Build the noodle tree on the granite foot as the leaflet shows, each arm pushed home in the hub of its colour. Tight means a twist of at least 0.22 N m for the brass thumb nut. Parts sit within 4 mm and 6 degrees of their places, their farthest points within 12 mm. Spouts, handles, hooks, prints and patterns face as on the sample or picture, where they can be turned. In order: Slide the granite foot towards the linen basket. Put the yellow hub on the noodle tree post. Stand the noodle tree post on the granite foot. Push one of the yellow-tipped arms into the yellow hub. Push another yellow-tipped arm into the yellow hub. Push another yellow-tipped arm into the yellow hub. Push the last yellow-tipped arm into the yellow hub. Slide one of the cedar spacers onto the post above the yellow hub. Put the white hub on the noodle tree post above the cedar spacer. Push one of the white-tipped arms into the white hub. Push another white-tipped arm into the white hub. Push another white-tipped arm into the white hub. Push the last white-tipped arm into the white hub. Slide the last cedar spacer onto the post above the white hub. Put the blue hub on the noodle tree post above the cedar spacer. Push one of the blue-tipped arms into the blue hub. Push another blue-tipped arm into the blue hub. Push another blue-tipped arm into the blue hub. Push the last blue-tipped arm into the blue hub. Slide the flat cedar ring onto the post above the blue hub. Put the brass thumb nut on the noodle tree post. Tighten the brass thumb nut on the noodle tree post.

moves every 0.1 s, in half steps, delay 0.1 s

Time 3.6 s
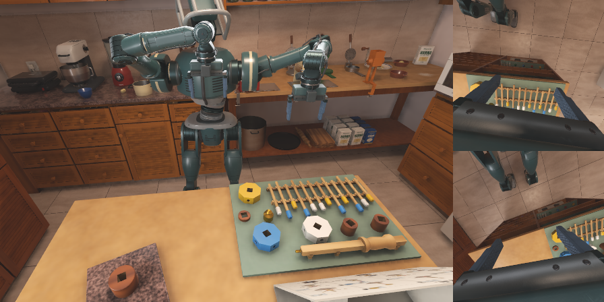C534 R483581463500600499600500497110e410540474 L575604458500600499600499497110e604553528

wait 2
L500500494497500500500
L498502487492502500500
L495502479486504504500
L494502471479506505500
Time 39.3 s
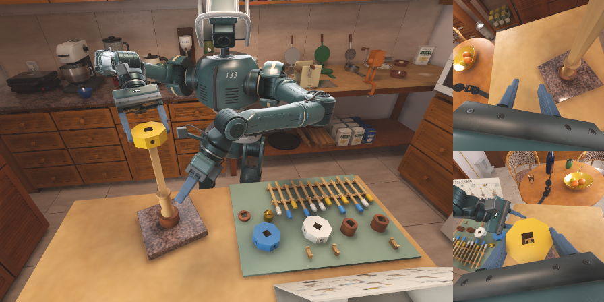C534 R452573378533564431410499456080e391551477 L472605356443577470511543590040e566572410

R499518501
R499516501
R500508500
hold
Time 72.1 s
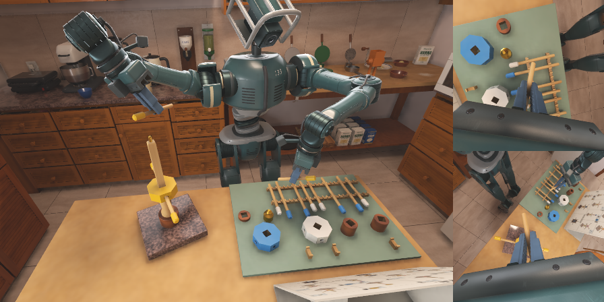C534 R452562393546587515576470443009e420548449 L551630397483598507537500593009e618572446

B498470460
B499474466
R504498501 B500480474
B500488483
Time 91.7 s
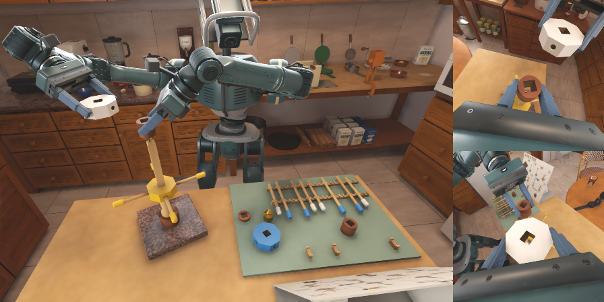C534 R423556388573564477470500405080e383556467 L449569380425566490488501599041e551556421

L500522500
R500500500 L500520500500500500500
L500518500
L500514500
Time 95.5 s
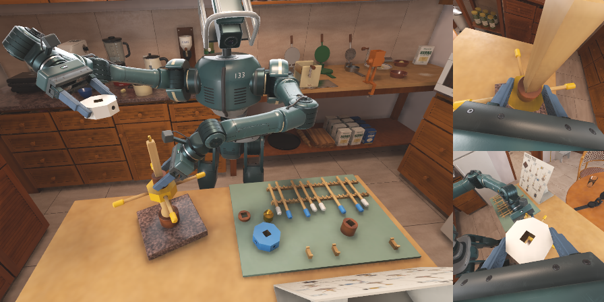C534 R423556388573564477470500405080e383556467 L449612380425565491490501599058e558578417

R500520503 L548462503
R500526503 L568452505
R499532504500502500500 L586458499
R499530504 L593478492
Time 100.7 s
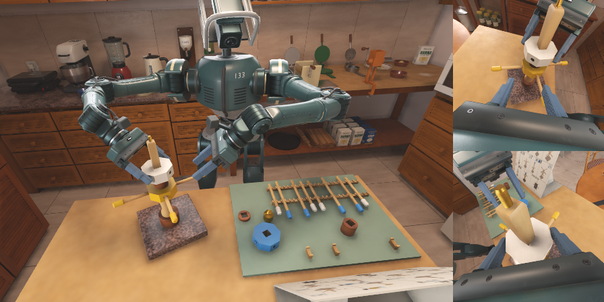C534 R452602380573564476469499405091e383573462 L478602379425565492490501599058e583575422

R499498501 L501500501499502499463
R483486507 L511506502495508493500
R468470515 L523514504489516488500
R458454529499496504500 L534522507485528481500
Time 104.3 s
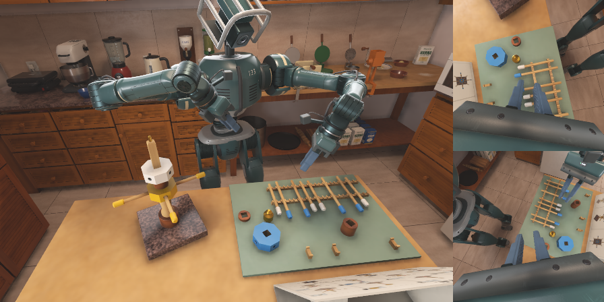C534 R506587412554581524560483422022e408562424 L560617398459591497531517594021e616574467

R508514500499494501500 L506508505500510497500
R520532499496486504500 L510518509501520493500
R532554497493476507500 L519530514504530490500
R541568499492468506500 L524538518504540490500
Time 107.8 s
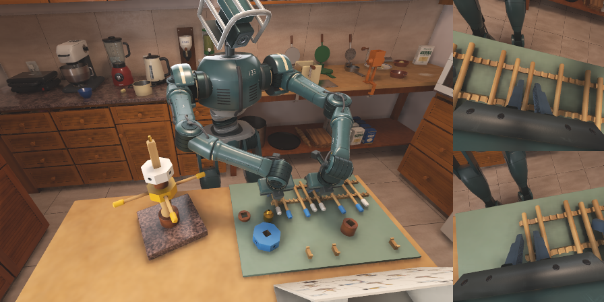C534 R541657410506587549599488509022e470593412 L580657414496587549600500509021e603592457

hold
R500498500499500501479 L500498500500500500479
hold
R500500500
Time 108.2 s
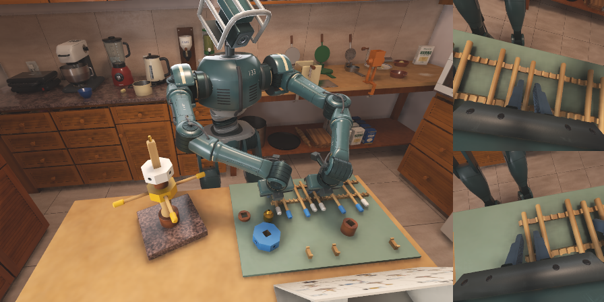C534 R541658410506587549599488509020e470593412 L580658414496587549600500509018e603592457

L500500500
hold
hold
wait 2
R500476500 L500484500
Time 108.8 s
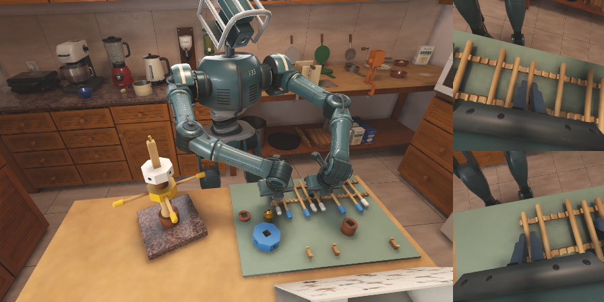C534 R541657410505587549599489509009e470593412 L580658414496587549600500509009e603592457

R500450500 L500464500
R494420498499502499500e484452488 L499442499499498499500
R487406494 L493430499499496499500
R472400486500506497500 L480424493496486496500
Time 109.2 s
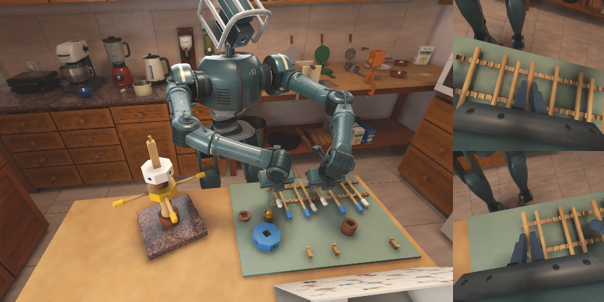C534 R540645409506588548599488509009e468588411 L580650414496587548600499510009e605589458

R456404480498508496500 L462430488495474493500e498460496
R445406475498512496500 L448442483492464491500
R442412472497512497500 L437456481491458489500
R442414472497512497500 L435464480491456492500
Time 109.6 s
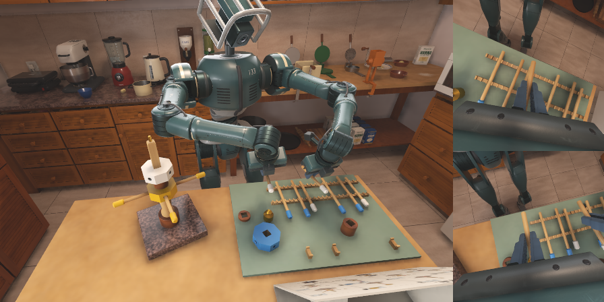C534 R530625405512588546599486502009e456577408 L571636411492590543595494530009e605581457

R442414472498512496500 L436464478491454492500
R440412471497512495500 L435464477493452493500
R440414471498512496500e444456515 L435464480494452495500
R442412472498512496500e451458516 L435464480494452495500
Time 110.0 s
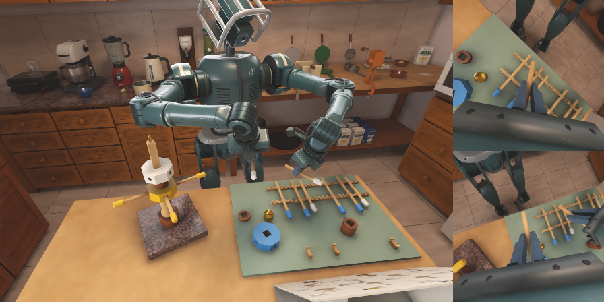C534 R518607399519589542598482494009e443569409 L558628407484593533579492560009e602577455

R442414472498512496500 L435464480494452495500
R440412471498512496500 L434462478497452497500
R440414471498512496500 L435464480499452499500
R442412472498512496500 L436464478497452500500
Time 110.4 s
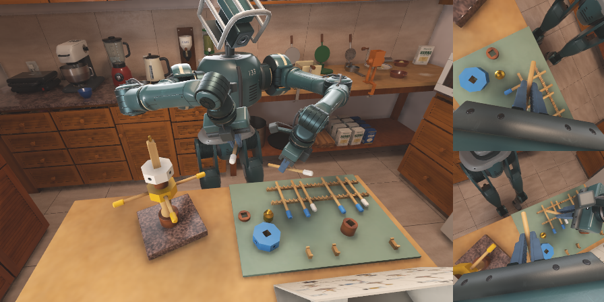C534 R505588393526588539596478485009e433562413 L544621402477595523554492584009e597573453

R442414472498512496500 L438464479497454500500e475472491
R443414474498512496500 L441466482499458501500
R445420475498512496500 L448470483500462503500
R456438480498510496500 L464480486500470503500
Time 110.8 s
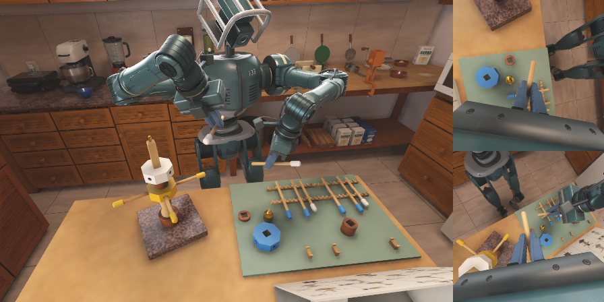C534 R491568387533588535593474475009e428554417 L530613398471595512521494598009e591568450

R471456485500506497500e499476510 L477486490501480501500
R485478492 L488492495
R497492497 L496498499500498500500
hold
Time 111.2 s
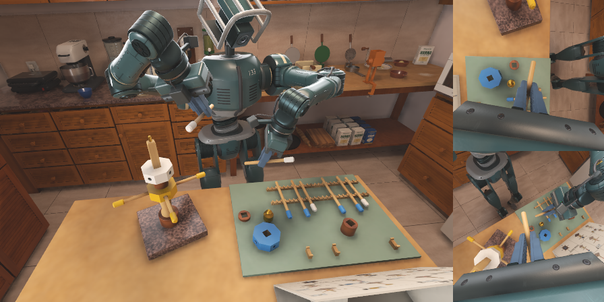C534 R487562385535587534592473473009e428551418 L526611396469595510512493599009e589566450

L500500500
L500500500
B498496503
B496490509
B493483517
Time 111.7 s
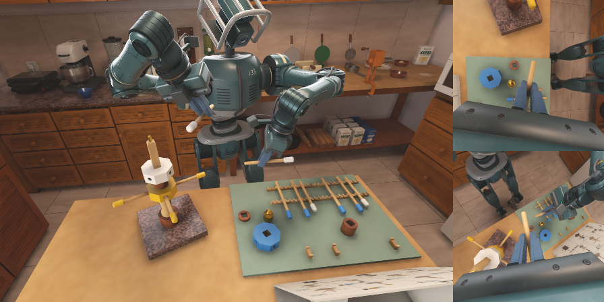C534 R488562385535587534593473473009e428551418 L526611396469595510512494599009e589566450

B491477523
B488471528
B487468531
B486465534
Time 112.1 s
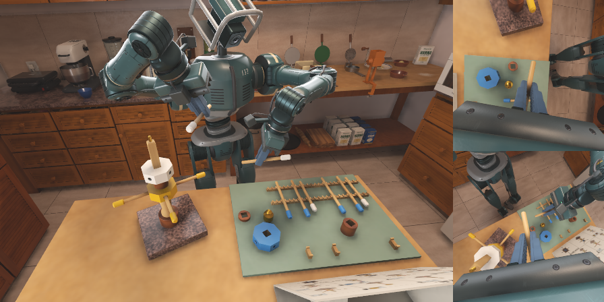C534 R486562385533587536594473479009e424551414 L524611399468595508506494600009e583566456

B487465535
B487465534
B488468531
B489472527
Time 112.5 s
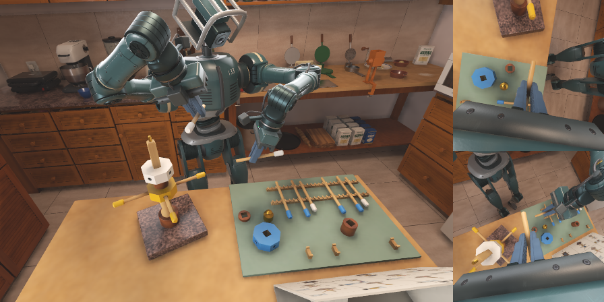C534 R483562385529587540596473489009e419551407 L520611402468595505496494600009e573566465

B491477523
B493484517
B496491510
hold
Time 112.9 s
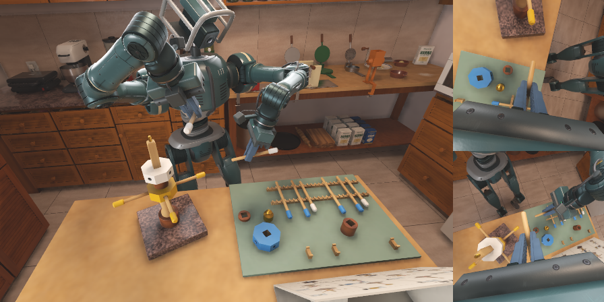C534 R481562384526587541596473495009e416551402 L516611404468595502489494599009e565566471

hold
hold
hold
hold
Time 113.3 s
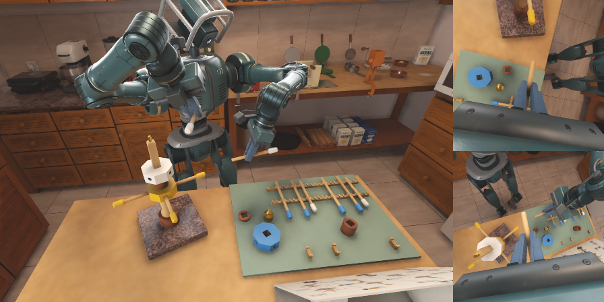C534 R482562384526587542596473496009e416551402 L517611404468595502488494599009e564566471

R487514491500502500500 L483498501500490500500
R473528479500506497500 L463496502500476503500
R456546466501508496500 L436492502500462506500
R442556457501510496500 L419488503502452510500
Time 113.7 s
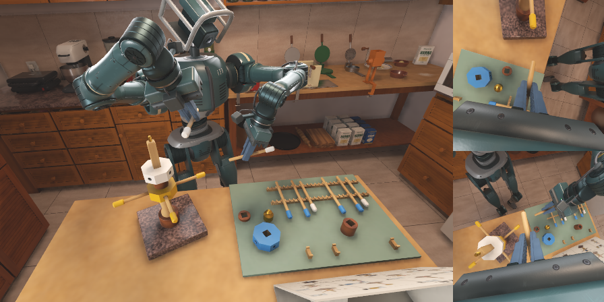C534 R478566381528587541596472493009e410554401 L511610405467594498477493597009e564565471

R438564453501512496500 L410488505502446513500
R436566451500512494500 L407488505504444514500
R436566451501512493500 L404486506504442517500
R436564451502512494500 L405486504505442518500
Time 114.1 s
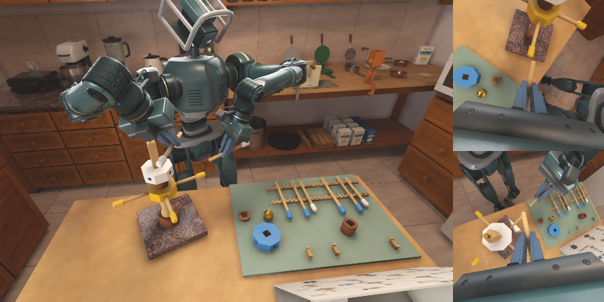C534 R466578373534585539594469486009e401561401 L495608405462592487446490584009e562563471

R438564453501512496500 L405486504505444521500
R436566451501512496500e465524512 L405486504505444521500
R438562453501512496500 L411488507507448522500
R442558457502512494500 L417488506507452522500
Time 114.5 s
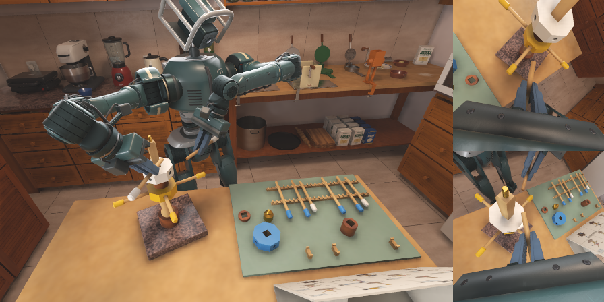C534 R453591362541583537591465478009e393568403 L475605406458587473419478555009e555557468

R456548466501508496500 L435490504505462521500
R469532478500506497500 L458492502504476514500
R484516488 L480496501502488507500e486482501
L494498500e493488502
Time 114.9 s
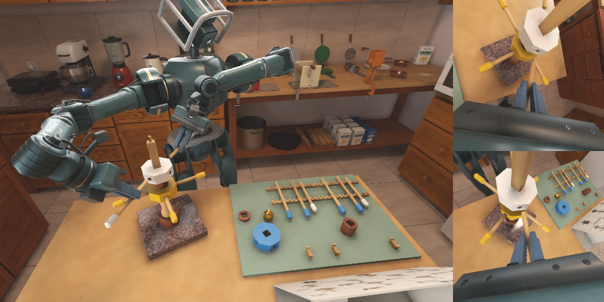C534 R443602355546581535588462471009e390572404 L460603406455581464412464530009e547551467

hold
hold
hold
hold
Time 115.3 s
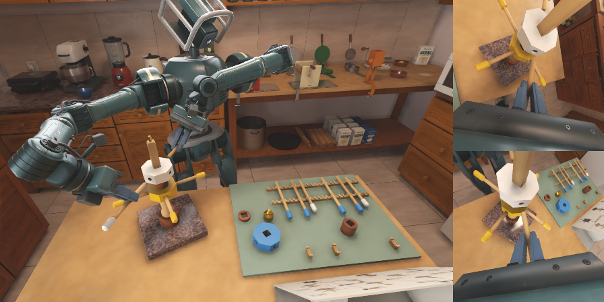C534 R442602354546581535588462471009e390572403 L460603406455581463411464529009e547550467

R506502511 L495502488
R510504522501500499500 L493504475500498500500
R508504524 L491504474
R505502518 L495502479
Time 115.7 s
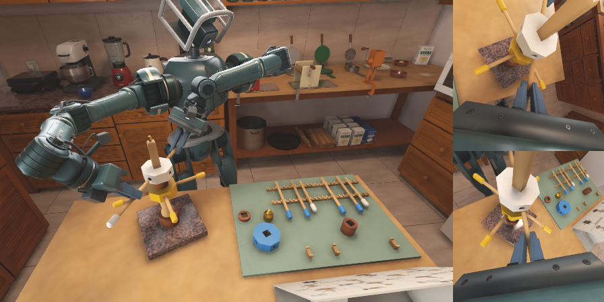C534 R444603357547581536588462471009e388572404 L459603403455581463411464528009e545552466

R507500517 L495500482
R505500515 L495498485
L497500489
R505500510503498500500
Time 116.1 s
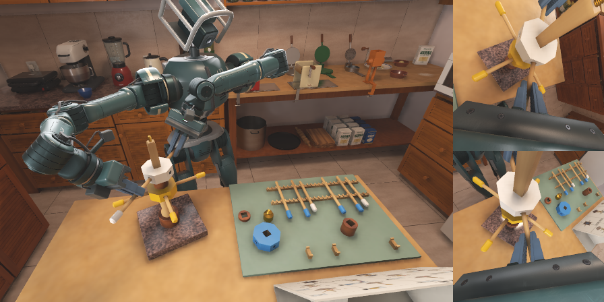C534 R444603360547581534588462470009e385573406 L458604401455582464411464528009e543553464

hold
hold
R505500515503496500500 L496498486
R508500521 L495498479
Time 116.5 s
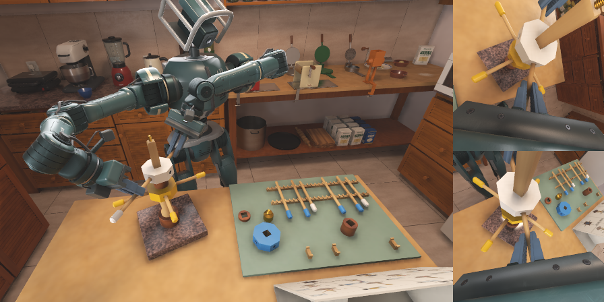C534 R444603360547581535588462470009e385573406 L458604400455582464411464529009e543553464

R510500525504496498500 L494498476
R510500528 L494498476496498502500
R512500529 L494498476
R510500528 L494496476
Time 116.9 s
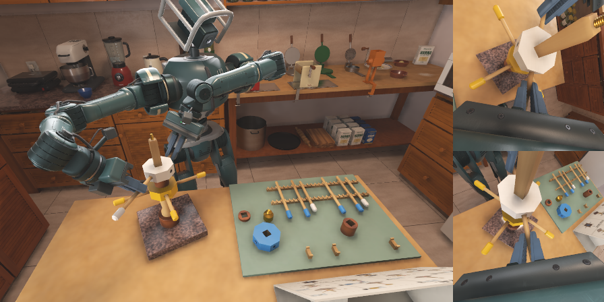C534 R445603363547581535588462470009e383573407 L457604397455582464411464528009e541554463

R508500518504496498500
L498498485
R506500511 L501498487
hold
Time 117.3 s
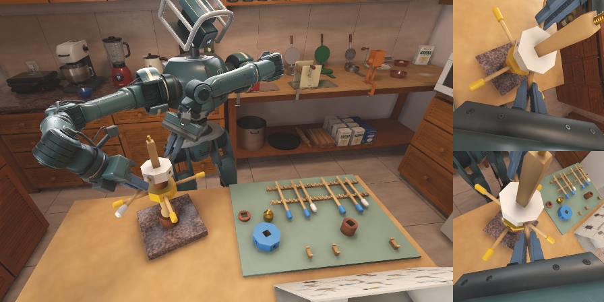C534 R446603364547581536588462471009e382574408 L456604396455582464411464529009e539555462

R505500510 L501498490
R503500505503498500500 L501498496
R503500500500500500500 L503498500499500501500
R501500499 L501498501500500500500
R500502497500500500512 L501500501500500500512
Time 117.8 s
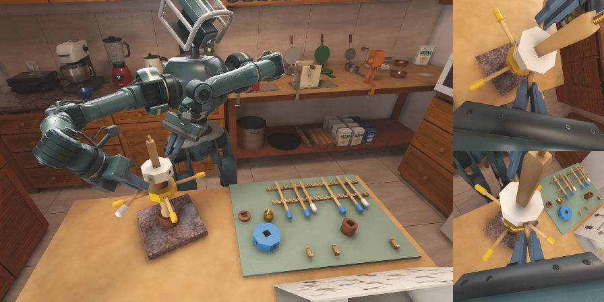C534 R446602364547581536588462471009e382574408 L456604396455582464411464529009e540555462

hold
hold
hold
R499496499 L501496501
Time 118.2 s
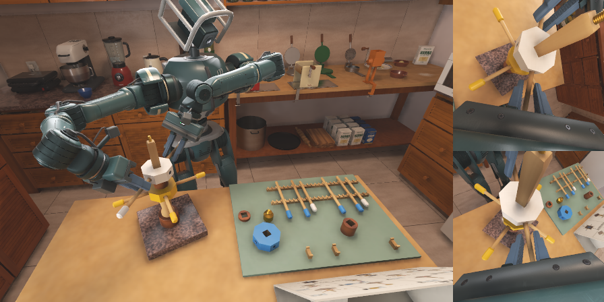C534 R446603364547581536588462471021e382574407 L456604396455582464411464529021e540555463

R490484494 L509482508
R482466487 L521466516
R483444483499498501500 L537452525500506497500
R493434483499496501500 L553448534500512492500
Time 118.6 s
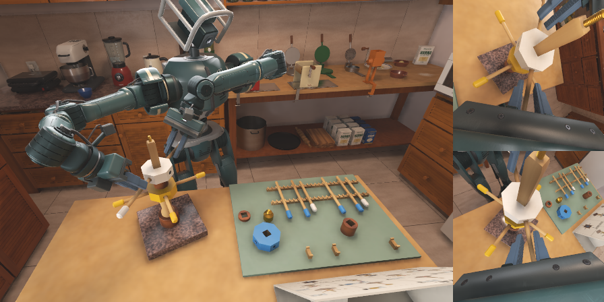C534 R444599363547581536588462471021e383573407 L458600398455582464411464529021e542553464

R531448501498492506500 L569474537498528485500
R569472519498490509500e543474482 L577508537495542479500
R592486529496488510500 L580528534495550479500
R594488530498488509500 L581530532495552479500
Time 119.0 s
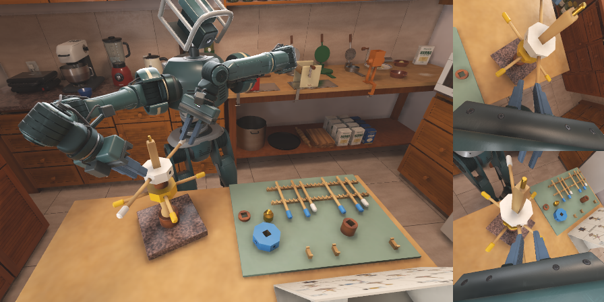C534 R449589363542583537590465476021e391568404 L471595405457585470415473545021e553552469

R591488530498486509500 L578530532496554480500
R591488530498486509500 L578530532495554482500
R594488530498488509500 L580530534496554483500
R592488529499488507500 L580530534498554485500
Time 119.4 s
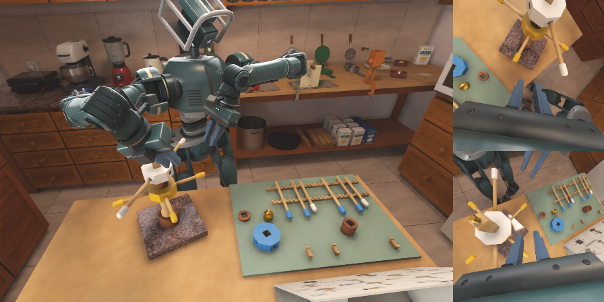C534 R469586369532586539595471485021e403564400 L488601412461590483436486575021e564558473

R588488528499488507500e580476494 L574528531498552487500
R581490527499488507500 L565526529498546490500
R564492522499492507500 L549518523498536493500
R541494515499494504500 L533512514498524496500
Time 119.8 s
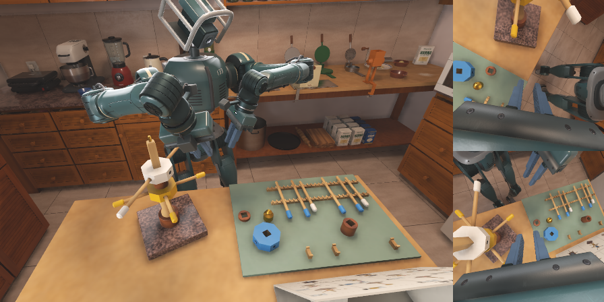C534 R487584375524588540597477494021e420559399 L504607419465594495466492594021e572564478

R519496506 L516506506500512497500
L504502501501504499500
R500500500
L500500500
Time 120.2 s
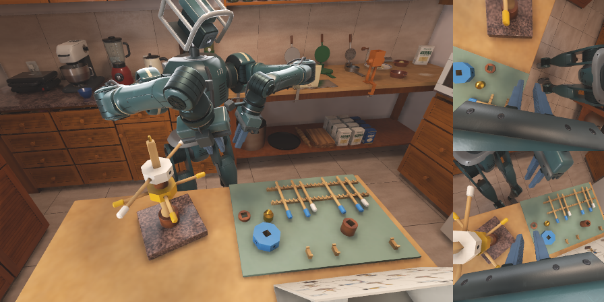C534 R493583377521589541598479497021e426558399 L508609421467594499477493597021e574565480

hold
B501503499
B503506497
B504511495
B506515493
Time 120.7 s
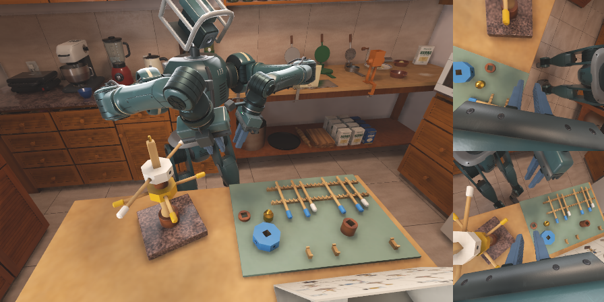C534 R494583377521589541598478496021e427558399 L509609421467594499477493597021e575565479

B508520491
B510524489
B511527488
B512529486
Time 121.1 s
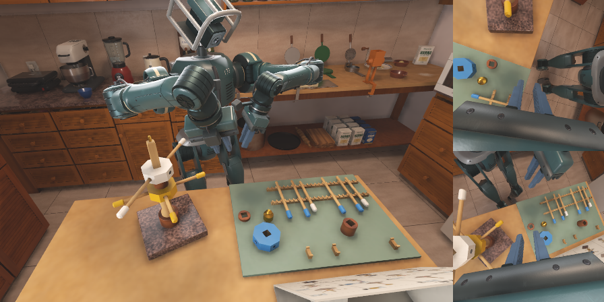C534 R499583378522589540597478494021e432558402 L515609422467594500480493598021e582565478

B513532485
B514535484
B515537483
B515537482
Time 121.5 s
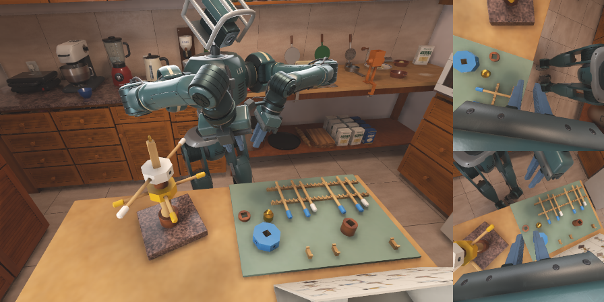C534 R507583379524589539597478490021e442558406 L525609422467594501484493598021e595565475

B516539482
B516539482
B516539482
B515537482
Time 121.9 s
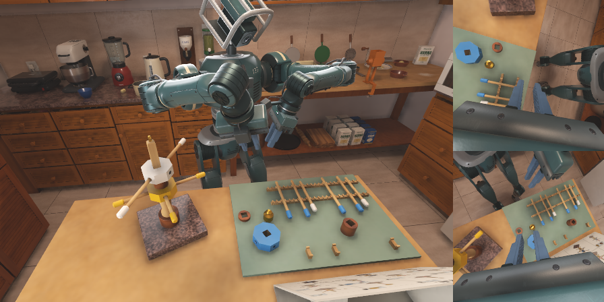C534 R517583379526589538596478485021e453558409 L538609421467594503489493599021e610565471

B515536483
B514534484
B513532485
B512529487
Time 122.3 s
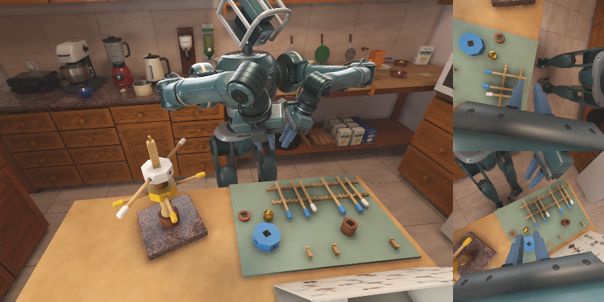C534 R527583379528589536596478480021e464558413 L549609420467594505494493600021e624565466

B510525489
B509521490
B507518491
B505514493
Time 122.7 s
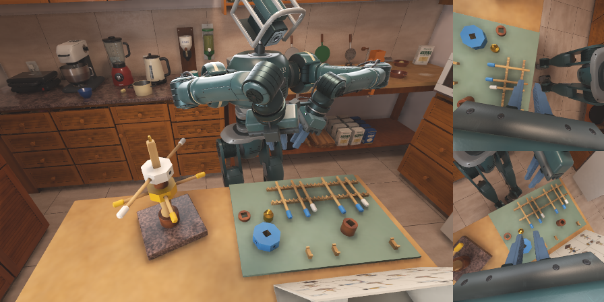C534 R534583379529589535595479476021e473558415 L558609419467594506498493600021e634565462

B503509496
B502504498
hold
hold
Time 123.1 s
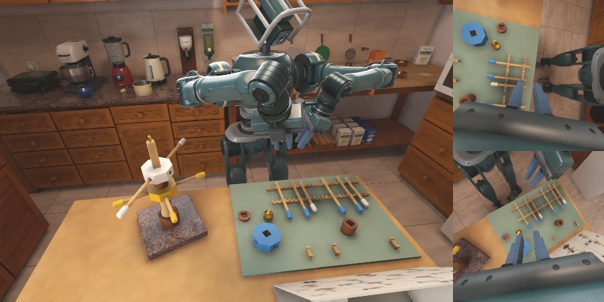C534 R536583379529589535594479475021e476558415 L561609419467594506499493600021e638565461

hold
hold
hold
R501504501 L503502500500502500500
R510518509500498503500 L516510501499512499500
